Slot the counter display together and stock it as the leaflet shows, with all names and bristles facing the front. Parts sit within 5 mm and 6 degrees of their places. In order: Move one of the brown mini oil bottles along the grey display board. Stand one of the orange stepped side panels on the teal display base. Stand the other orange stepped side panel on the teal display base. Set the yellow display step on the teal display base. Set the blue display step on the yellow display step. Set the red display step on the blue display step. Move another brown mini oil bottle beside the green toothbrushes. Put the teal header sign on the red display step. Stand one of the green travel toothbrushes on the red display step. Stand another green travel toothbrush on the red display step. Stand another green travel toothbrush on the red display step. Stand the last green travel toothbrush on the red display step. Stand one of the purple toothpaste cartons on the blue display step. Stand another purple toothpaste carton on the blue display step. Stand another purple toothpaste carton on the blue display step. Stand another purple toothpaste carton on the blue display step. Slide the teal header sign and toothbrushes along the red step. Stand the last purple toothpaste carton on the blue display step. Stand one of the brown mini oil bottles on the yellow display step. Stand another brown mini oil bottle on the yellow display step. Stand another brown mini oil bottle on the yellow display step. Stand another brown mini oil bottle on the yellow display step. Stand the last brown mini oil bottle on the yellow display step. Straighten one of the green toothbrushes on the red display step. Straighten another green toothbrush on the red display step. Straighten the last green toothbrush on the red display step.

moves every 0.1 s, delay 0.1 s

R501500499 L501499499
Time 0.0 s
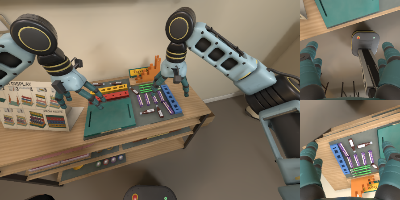C547 R519575330500600500400500504112t519434631i519566631m481566631r481434631e580552297 L439576316500600500600500496112t519566631i519434631m481434631r481566631e383554276 E501547

E509499
E531498
E563496
E597493
E624491
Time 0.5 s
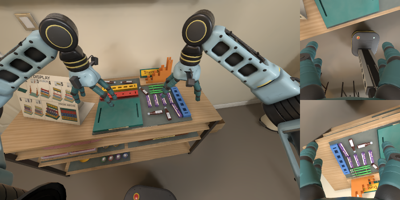C547 R534575325500600500402500520112t519434631i519566631m481566631r481434631e589552283 L453576324500600500598500481112t519566631i519434631m481434631r481566631e392554293 E510547

E640490
R500499498 E643490
E633491
E610492
E577494
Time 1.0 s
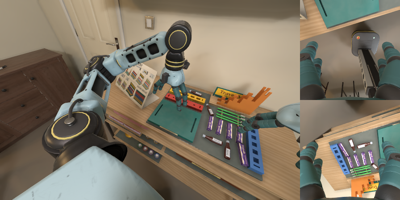C544 R588576278500600500439500579112t519434631i519566631m481566631r481434631e602553210 L525577330500600500561500421112t519566631i519434631m481434631r481566631e459555347 E551544

hold
hold
hold
hold
hold
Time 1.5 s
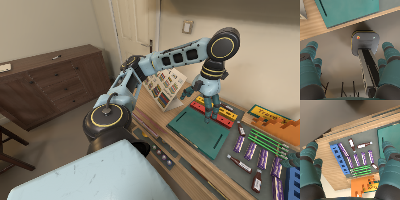C543 R596576258500600500456500590112t519434631i519566631m481566631r481434631e596553189 L545577322500600500544500410112t519566631i519434631m481434631r481566631e483556352 E563543

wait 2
B500501498
B499504492
B499509482
B498515472
B498520462
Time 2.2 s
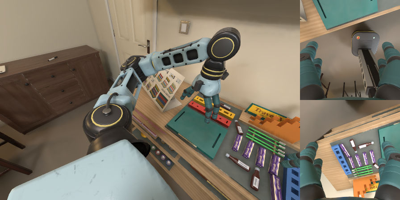C543 R596576258500600500456500590112t519434631i519566631m481566631r481434631e596553189 L545577323500600500544500410112t519566631i519434631m481434631r481566631e483556353 E563543

B497524453
B497528445
L499500499 B497532438
B497535431
B497538426
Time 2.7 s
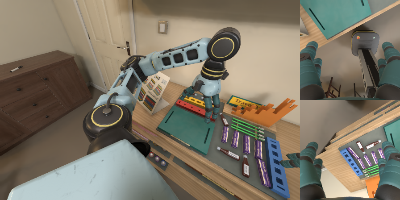C543 R596576258500600500456500590112t519434631i519566631m481566631r481434631e596553189 L545577323500600500544500410112t519566631i519434631m481434631r481566631e483556352 E563543

B497540422
B497541420
B497542418
B497542418
B497542419
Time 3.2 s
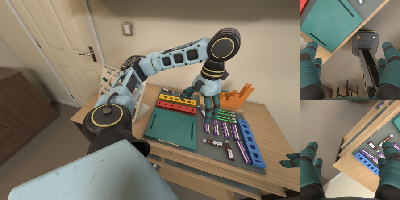C543 R596576258500600500456500590112t519434631i519566631m481566631r481434631e596553189 L545577322500600500544500410112t519566631i519434631m481434631r481566631e484556352 E563543

B497540422
B497538426
B497535431
B497532437
B497529444
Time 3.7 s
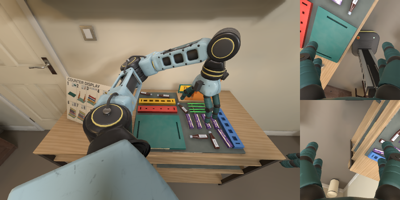C543 R596576258500600500456500590112t519434631i519566631m481566631r481434631e598553190 L545577322500600500544500410112t519566631i519434631m481434631r481566631e482556350 E563543

B498525452
B498520461
B498514471
B498509481
B499505491
